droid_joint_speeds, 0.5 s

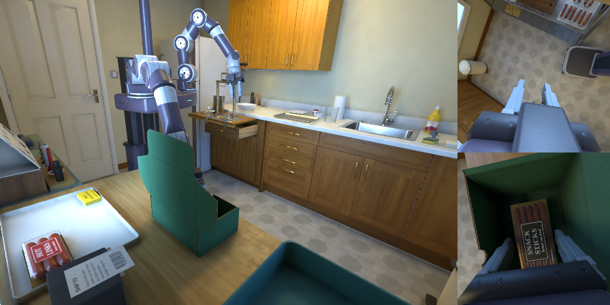R joints 34 82 3 56 16 20 149, 556 -503 47, 32 -11 -94, -30 -95 1, 83. L joints 16 -7 32 116 40 34 -142, 387 199 341, 28 -29 -91, -96 0 -29, 38. Torso joints 887. Base. Camera 896 -1006 469, -39 86 -34, 90 42 4

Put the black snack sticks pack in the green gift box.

[-0.01, -0.31, 0.05, 0.26, -0.01, 0.00, 0.02, 0.12, 0.01, -0.01, 0.00, 0.01, 0.00, 0.00, -0.01, 0.60, 0.000, 0.000, 0.000, 0.000]
